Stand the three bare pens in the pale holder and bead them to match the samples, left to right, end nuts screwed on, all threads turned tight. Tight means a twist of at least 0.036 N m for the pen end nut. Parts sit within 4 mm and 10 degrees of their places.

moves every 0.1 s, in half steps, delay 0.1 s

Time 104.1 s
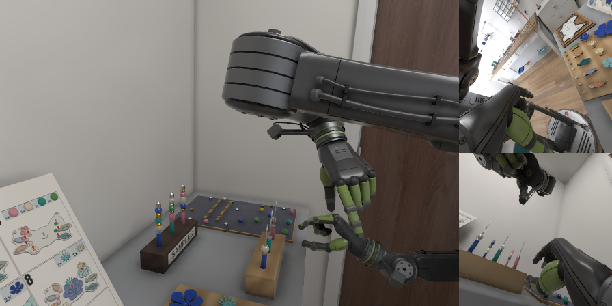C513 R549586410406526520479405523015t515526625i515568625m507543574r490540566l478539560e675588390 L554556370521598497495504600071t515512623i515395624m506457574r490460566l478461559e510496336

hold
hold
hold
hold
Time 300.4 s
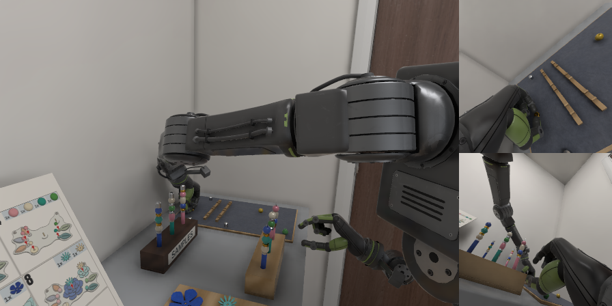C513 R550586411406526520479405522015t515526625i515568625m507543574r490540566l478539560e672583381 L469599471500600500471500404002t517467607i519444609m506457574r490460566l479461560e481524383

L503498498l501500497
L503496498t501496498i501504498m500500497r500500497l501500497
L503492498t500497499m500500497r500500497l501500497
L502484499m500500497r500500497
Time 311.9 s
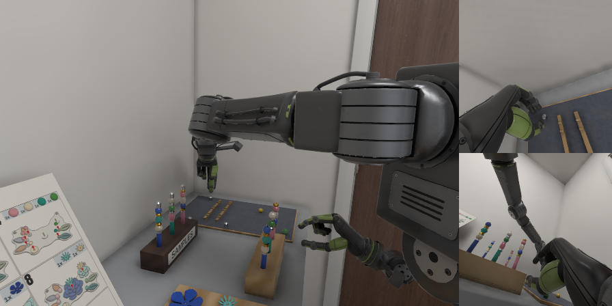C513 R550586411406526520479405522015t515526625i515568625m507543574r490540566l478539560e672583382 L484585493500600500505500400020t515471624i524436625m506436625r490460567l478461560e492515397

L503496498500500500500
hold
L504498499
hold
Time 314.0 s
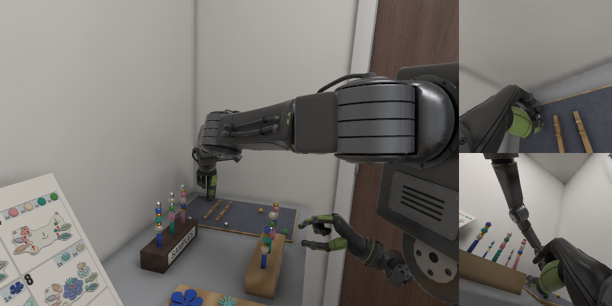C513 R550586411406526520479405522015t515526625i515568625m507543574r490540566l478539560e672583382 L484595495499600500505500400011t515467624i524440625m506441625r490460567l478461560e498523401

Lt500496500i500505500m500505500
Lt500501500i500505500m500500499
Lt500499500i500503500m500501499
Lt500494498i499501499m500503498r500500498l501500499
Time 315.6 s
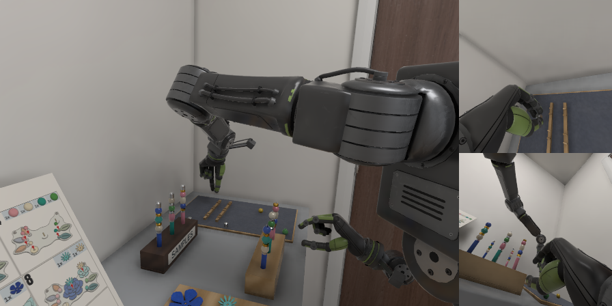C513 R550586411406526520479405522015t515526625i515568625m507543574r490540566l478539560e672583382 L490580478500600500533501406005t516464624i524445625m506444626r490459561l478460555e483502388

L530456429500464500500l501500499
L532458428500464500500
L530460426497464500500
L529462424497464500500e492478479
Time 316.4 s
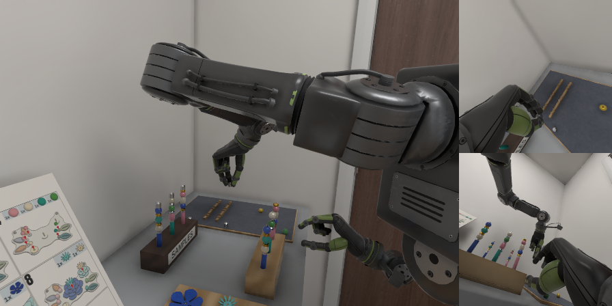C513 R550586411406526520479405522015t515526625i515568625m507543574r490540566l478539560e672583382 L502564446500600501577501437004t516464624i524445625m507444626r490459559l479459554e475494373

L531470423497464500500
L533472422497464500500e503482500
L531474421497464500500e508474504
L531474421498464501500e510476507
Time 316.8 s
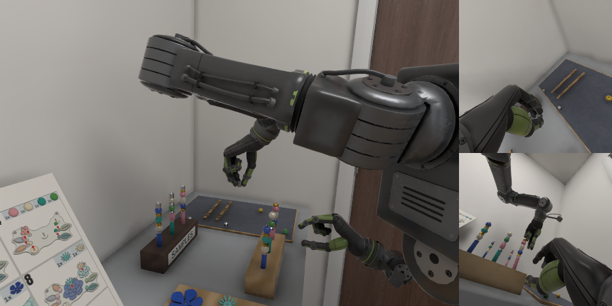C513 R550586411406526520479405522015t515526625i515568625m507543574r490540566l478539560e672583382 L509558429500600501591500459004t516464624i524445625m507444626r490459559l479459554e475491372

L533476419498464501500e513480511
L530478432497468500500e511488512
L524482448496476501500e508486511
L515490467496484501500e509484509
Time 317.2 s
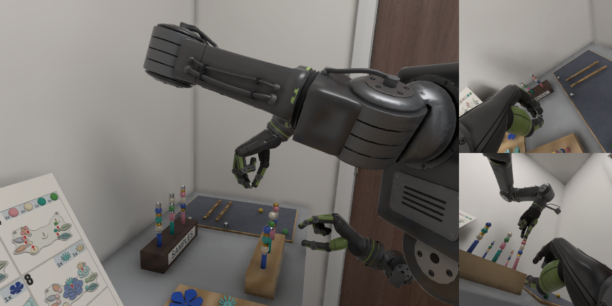C513 R550586411406526520479405522015t515526625i515568625m507543574r490540566l478539560e672583382 L514554415500600502598500481004t516464624i524445625m507444626r490459559l479459554e477487373

hold
hold
L503496498
R502498499
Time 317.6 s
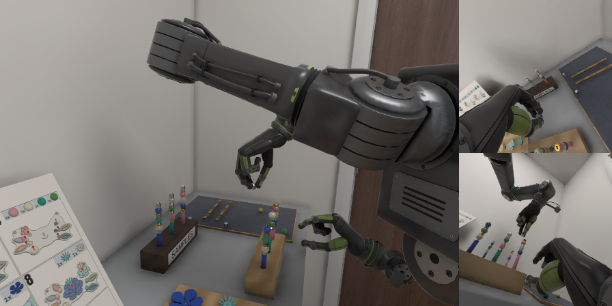C513 R550586411406526520479405522015t515526625i515568625m507543574r490540566l478539560e672583382 L516553411500600500599500488004t516464624i524445625m507444626r490459559l479459554e478485374

R501498502 B498500500
R502498506 B496500500
R501498509 B495501500
R501498512 B493501500
R499498516 B491500500
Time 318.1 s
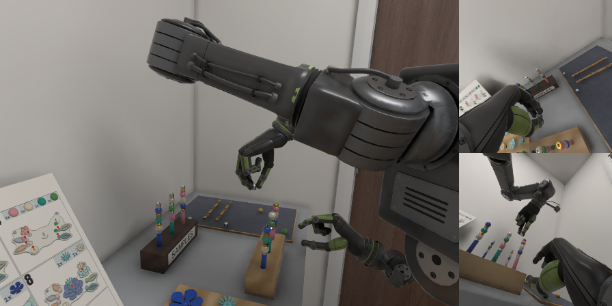C513 R550586411406526520479405522015t515526625i515568625m507543574r490540566l478539560e672583382 L516553409500600500599500488004t516464624i524445625m507444626r490459559l479459554e478485373

R498498518 Lt501494498i499502499r500499499 B490500500
R498498521 B489501500
R498498524 B488501500
R497498527 B486501500
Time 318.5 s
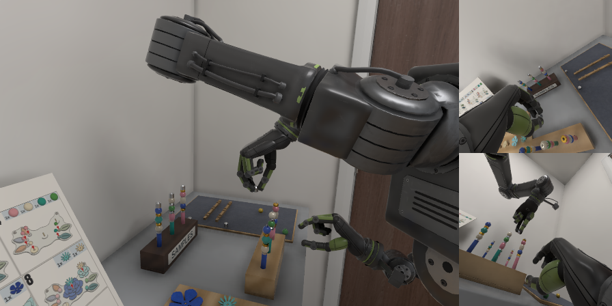C513 R550586411406526520479405522015t515526625i515568625m507543574r490540566l478539560e672583380 L517553405500600500599500488005t516464624i524444625m507445626r490458559l479459554e479485368

R497498527 B485501500
R497496527 B485501500
R497496530 B485501501
R496498532 B484501501
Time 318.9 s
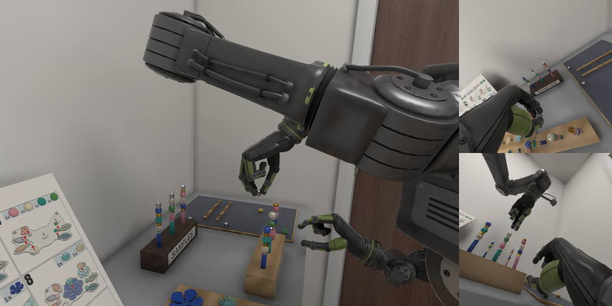C513 R550586411406526520479405522015t515526625i515568625m507543574r490540566l478539560e671581378 L518553399500600500599500488005t516464624i524444625m507445626r490458559l479459554e480485362

R496498532 B483501500
R497498530 B484501500
R498498528 B484501500
R497498530 B485501500
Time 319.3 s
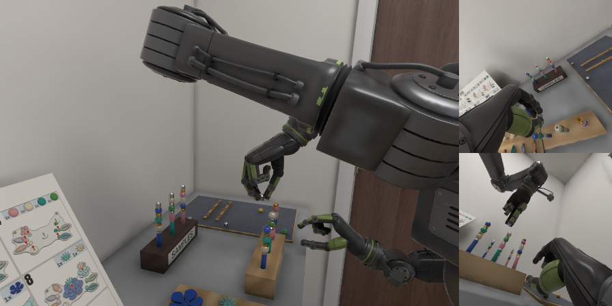C513 R549586411406526520479405522015t515526625i515568625m507543574r490540566l478539560e670580376 L519553392500600500599500488005t516464624i524444625m507445626r490458559l479459554e481485355

R497498530 Lt500494499m499505498 B485501500
R497498527 B486501500
R499498526 L502498499 B487501500
R498498521 B488501500
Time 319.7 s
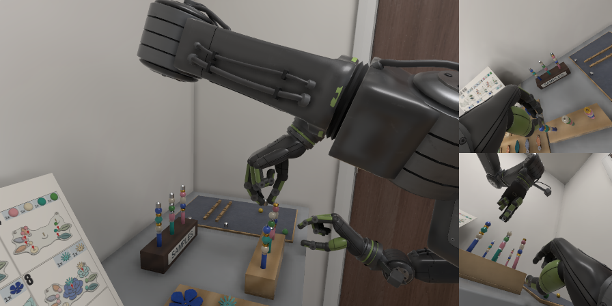C513 R549586411406526520479405522015t515526625i515568625m507543574r490540566l478539560e668578374 L520553385500600500599500488004t516464625i524444625m506445626r490458559l479459554e482485348

R498498518 B489500501
R499498516 B491500501
R501498514 B493500500
R501498512 Lt499494498m500503499 B494501499
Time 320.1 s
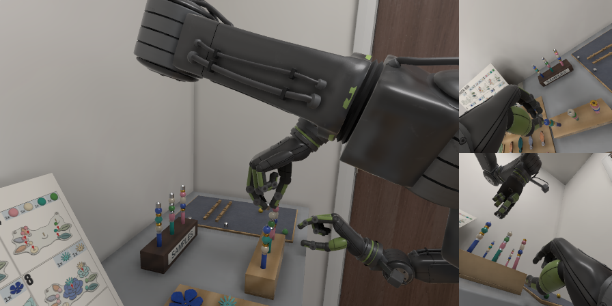C513 R549586411406526520479405522015t515526625i515568625m507543574r490540566l478539560e667577372 L520553381500600500599500488004t516464625i524444625m506446626r490458559l479459554e483485343

R501498509 B495501500
hold
R502498499
hold
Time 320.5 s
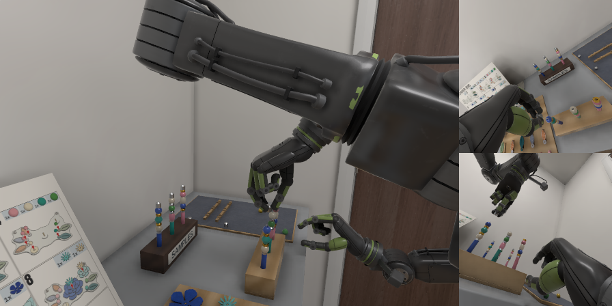C513 R549586411406526520479405522015t515526625i515568625m507543574r490540566l478539560e667577372 L520553378500600500599500488004t516464625i524444625m506445626r490458559l479459554e483485341

hold
hold
hold
L504502495
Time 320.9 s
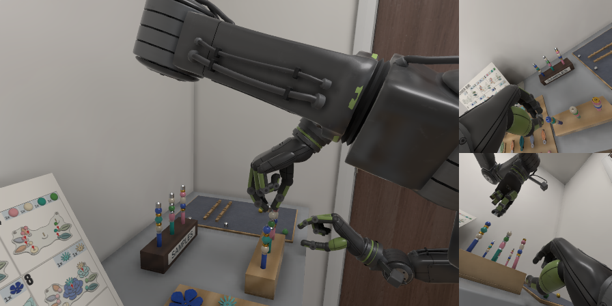C513 R549586411406526520479405522015t515526625i515568625m507543574r490540566l478539560e667577372 L521553379500600500599500488004t516464625i524444625m506445626r490458559l479459554e483485341

L504506492
hold
hold
hold
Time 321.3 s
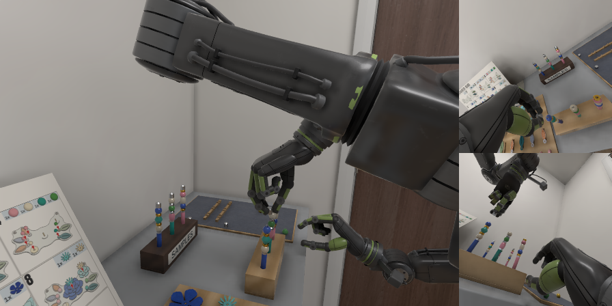C513 R549586411406526520479405522015t515526625i515568625m507543574r490540566l478539560e667577372 L521554378500600500599500488004t516464625i524444625m506445626r490458559l479459554e483485342

Lt498494498i500502500m500504498
hold
hold
L502514503507500503500
L502530506512500503500
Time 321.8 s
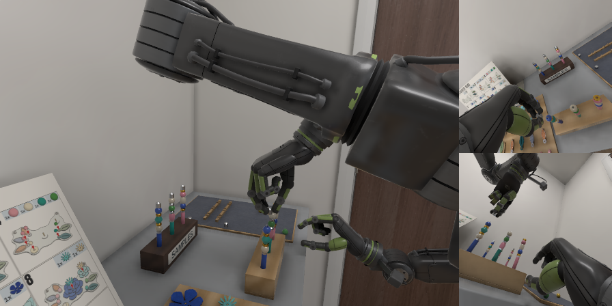C513 R549586411406526520479405522015t515526625i515568625m507543574r490540566l478539560e667577372 L521554378500600500599500488004t515464624i524444626m506445626r490458559l479459554e483485342

L502528503510500503500
L503518500
L504508499
L503506498
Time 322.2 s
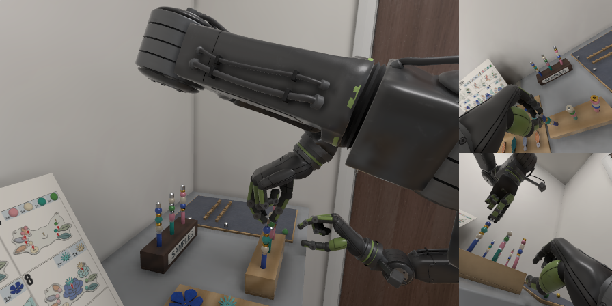C513 R549586411406526520478405522015t515526625i515568625m507543574r490540566l478539560e667577372 L520560379498600506599503488004t515464624i524445626m506445626r490458559l479459554e483489344

L503504498
L503504498
hold
hold
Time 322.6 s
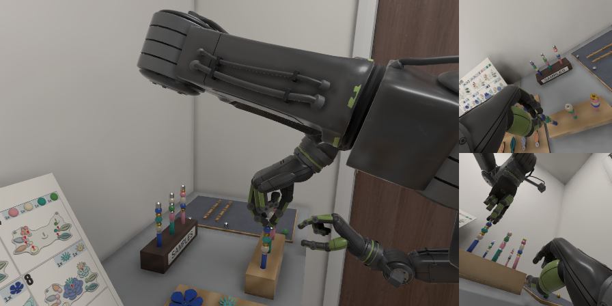C513 R550586411406526520479405522015t515526625i515568625m507543574r490540566l478539560e667577372 L521561379498600506599503488004t515464624i524445626m506446626r490458559l479459554e483489345

hold
L502494499
L502490499t501495498i499503499
L502490499
hold
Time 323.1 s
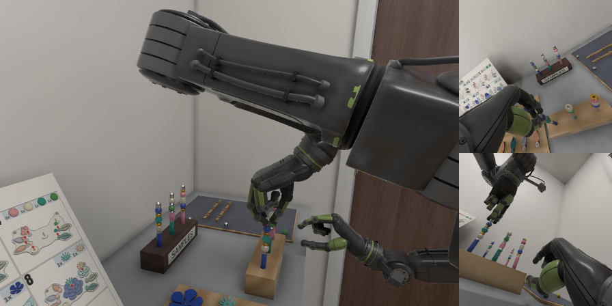C513 R549586411406526520479405522015t515526625i515568625m507543574r490540566l478539560e667577372 L521561379498600506599503488004t515464624i524444626m506446626r490458559l479459554e483489344

hold
hold
hold
L503500498
L503504498
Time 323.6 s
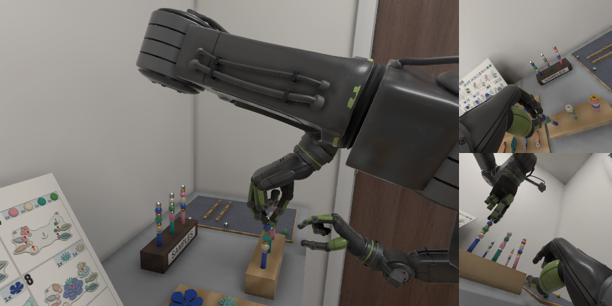C513 R549586411406526520479405522015t515526625i515568625m507543574r490540566l478539560e667577372 L521560379498600506599503488004t515464624i524444626m506446626r490458559l479459554e483489344

hold
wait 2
Lt500496499i499502499m500502499
Lt500499500i500501500m500501500
Lt500501500i500499500m500499500
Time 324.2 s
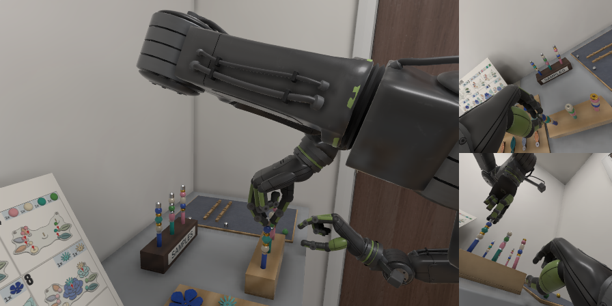C513 R549586411406526520479405522015t515526625i515568625m507543574r490540566l478539560e667577372 L521561379498600506599503488004t515464624i524444626m506446626r490458559l479459554e483489344

Lt500503500i500496500m500496500
Lt500505500i500493500m500493500
Lt500507500i500491500m500489500r500500502l500501502
Lt500503500i500494500m500493500l500502503
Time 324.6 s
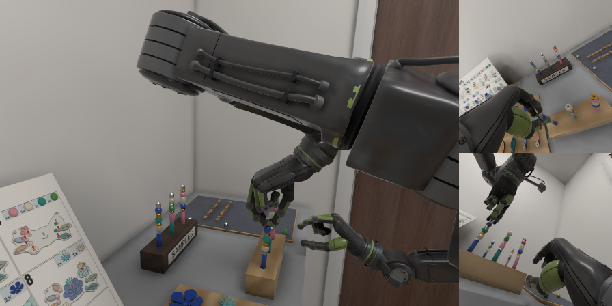C513 R549586411406526520479405522015t515526625i515568625m507543574r490540566l478539560e667577372 L521561379498600506599503488011t515467624i524441626m506442626r490458559l479459554e483489344

Li500498500
Lr500500502l501501503
L502496499
L502494499r500500502
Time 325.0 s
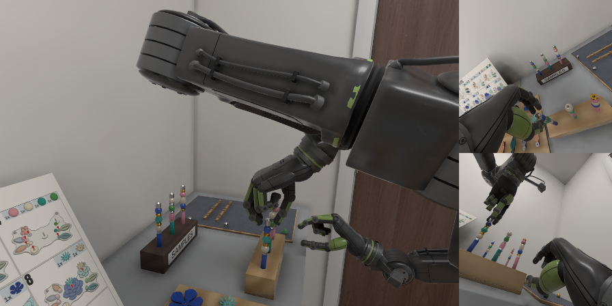C513 R549586411406526520479405522015t515526625i515568625m507543574r490540566l478539560e667577372 L521561379498600506599503488020t515471624i524435626m506435626r490458561l479462557e483489344

L503490498r499500502l500500501
L503482498499500498500
L503474500493500497500r500500502l500500501
L501468502488500497500l500499501
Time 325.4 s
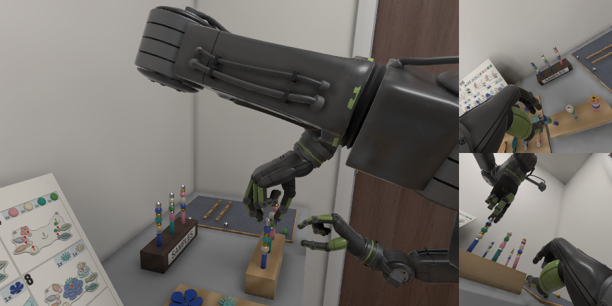C513 R549586411406526520479405522015t515526625i515568625m507543574r490540566l478539560e667577372 L521558379499600505599502488020t515470624i524435626m506435626r490458564l479462559e483488343

L502470499r500501501
L502478499r500501501e500488493
Le500492497
L503496498r500501501
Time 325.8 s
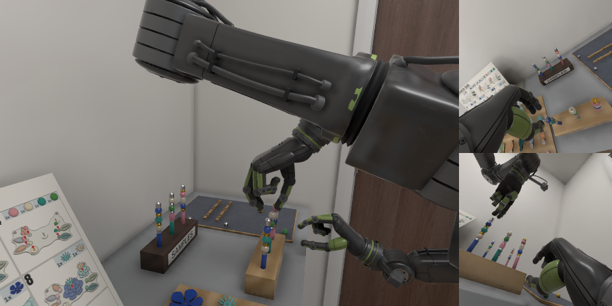C513 R549586411406526520479405522015t515526625i515568625m507543574r490540566l478539560e667577372 L521553379500600500599500488020t515470624i524435626m506435626r490459565l479461559e483486342

hold
hold
L483490525500502500500
L465482555500504500500
L452482574500504500500e498498494
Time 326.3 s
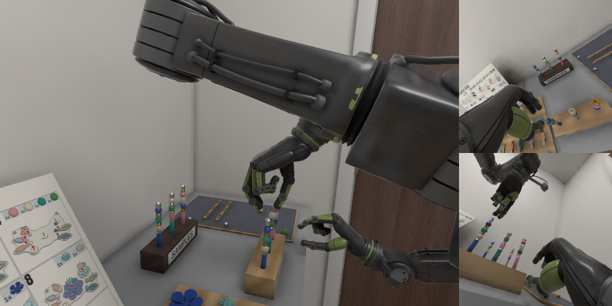C513 R550586411406526520479405522015t515526625i515568625m507543574r490540566l478539560e667577372 L519553381500600500599500487020t515470624i524436626m506435626r490460566l479461560e482485341

L447488580500504500500e501498502
L445492584501506502500e504502509
L446494586501506502500e507504517
L446496586501506502500e511502522
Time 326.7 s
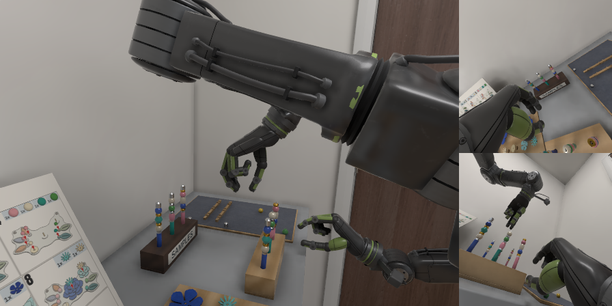C513 R549586411406526520479405522015t515526625i515568625m507543574r490540566l478539560e667576372 L507550399501600499599499484020t515470624i524436626m506435626r490460566l479461560e482485341

L445498584501506502500
L445502584
L446506586503504500500
L446512586503506500500
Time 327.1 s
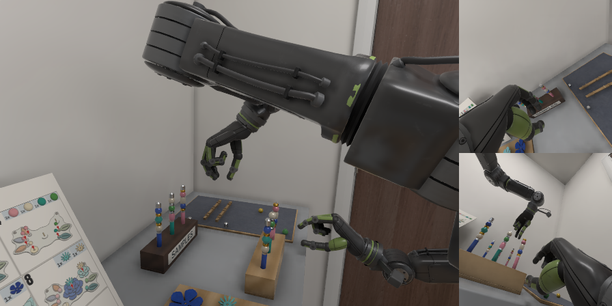C513 R549586411406526520479405522015t515526625i515568625m507543574r490540566l478539560e667577371 L495550418500600499598500480020t515470624i524436626m506435626r490460566l479461560e485487347

L448520585501506502500e529522551
L452538577501506502500e533526553
L459556569503506500500
L463570561503506500500
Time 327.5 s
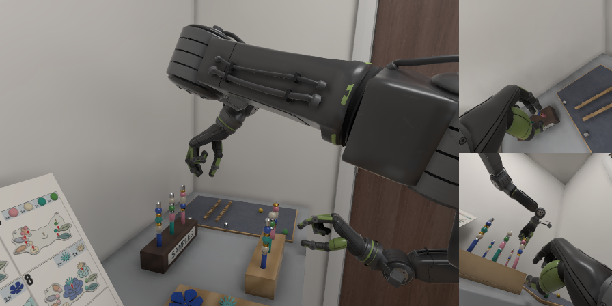C513 R549586411406526520479405522015t515526625i515568625m507543574r490540566l478539560e667577371 L483555436500600499597500476020t515470624i524436626m506435626r490460566l479461560e491491357

L467576553503506500500
L477588539503506500500
L489594525
L495580514501504502500
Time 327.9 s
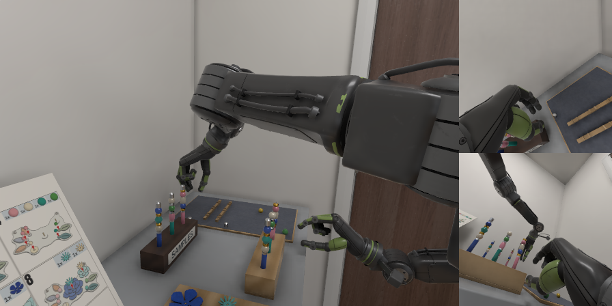C513 R549586411406526520478405522015t515526625i515568625m507543574r490540566l478539560e667577371 L475572448501600499596499472020t515470624i524436626m506435626r490460566l479461560e498504366

L499556508
L502528503
L504508499
L503498498
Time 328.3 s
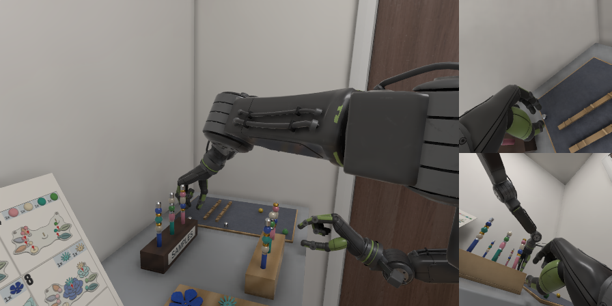C513 R549586411406526520479405522015t515526625i515568625m507543574r490540566l478539560e667577371 L473586451500600499596500471020t515470624i524436626m506435626r490460566l479461560e502514370

L503498498
hold
hold
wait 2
L494514499e513510508
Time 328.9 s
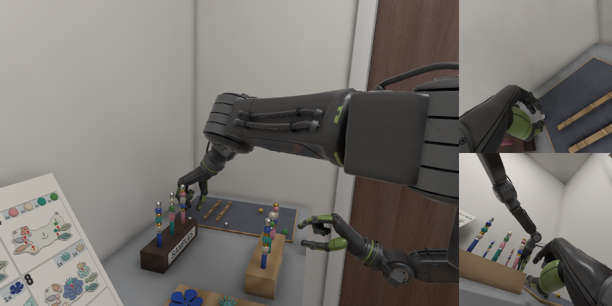C513 R549586411406526520479405522015t515526625i515568625m507543574r490540566l478539560e667577371 L473586451500600500596500471020t515470624i524436626m506435626r490460566l479461560e502514370

Re497498502 L486532498502500499500e517524510
L490534497
L498526497
L503522498
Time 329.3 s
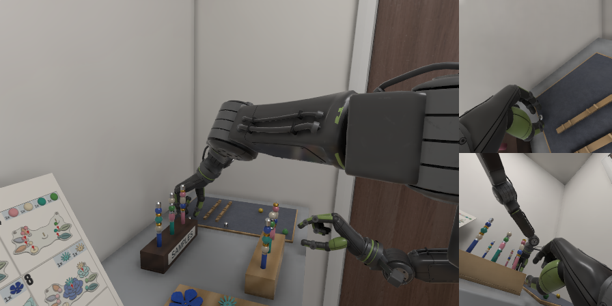C513 R549586411406526520479405522015t515526625i515568625m507543574r490540566l478539560e667576371 L471592451501600500596500471020t515470624i524436626m506435626r490460566l479461560e504517371

L503510498
hold
hold
hold
hold
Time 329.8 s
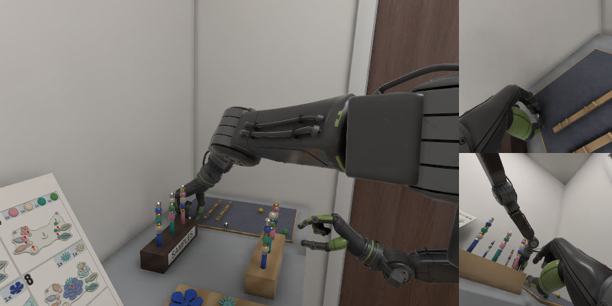C513 R549586411406526520479405522015t515526625i515568625m507543574r490540566l478539560e667577371 L471595451500600500596500471020t515470624i524436625m506435626r490460566l479461560e506520371

hold
L502498496i499500499
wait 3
L502496496t500496501i501503501m501505500
L502494496t500496500
Lt500495500i500504500m500506500
Lt500494500i500506500m500506500
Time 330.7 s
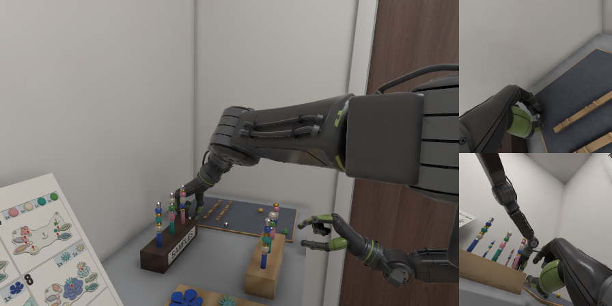C513 R549586411406526520479405522015t515526625i515568625m507543574r490540566l478539560e667577371 L471595451500600500596500471014t515467625i524438626m507440626r490460566l479461560e505520371

Lt500495500i500506500m500506500
Lt500495500i500505500m500506500
Lt500500499i500506500m500501499
Lt500496498i499502499m500503498
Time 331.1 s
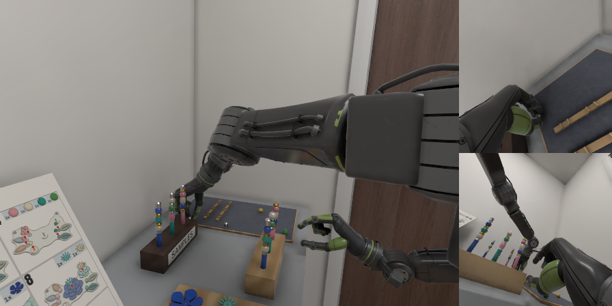C513 R549586411406526520479405522015t515526625i515568625m507543574r490540566l478539560e667577371 L471595451500600500596500471006t515465625i524444626m507443627r490460566l479461560e505519371

Lt500491497i499503498m499505497r500500498l500500498
Lt500491498i499500499r500500497
L503490498t500493499m500504499l501500497
L503484498i500502500r500500497
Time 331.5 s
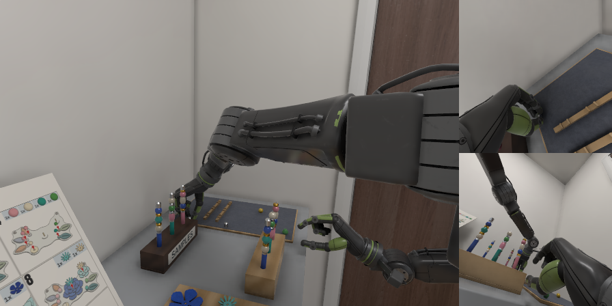C513 R549586411406526520479405522015t515526625i515568625m507543574r490540566l478539560e667577371 L471595451500600500596500471005t516464625i524445625m506444626r490460564l478461558e505519371

L502474496l500499498
L504464495m499505498r500499498
L510444490
L517426483
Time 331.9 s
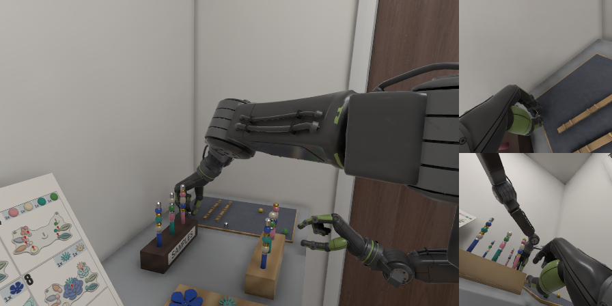C513 R549586411406526520479405522015t515526625i515568625m507543574r490540566l478539560e667577371 L471590451500600500596500471005t516464625i524445626m507443627r490460562l478460556e503516370

L522408476e470434475
L528400470i499502499l501500499e472430471
L536404461t499493498r500499499e471436464
L546418452r500499498
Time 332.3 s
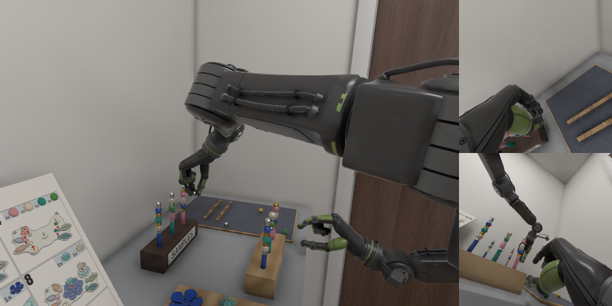C513 R549586411406526520479405522015t515526625i515568625m507543574r490540566l478539560e667577371 L476569445500600501596500471004t516464625i524445626m506444627r490459561l479460555e496502364

L561440441l500500499
L573460430m500505497
L576470425e481470464
L577474422e487474472
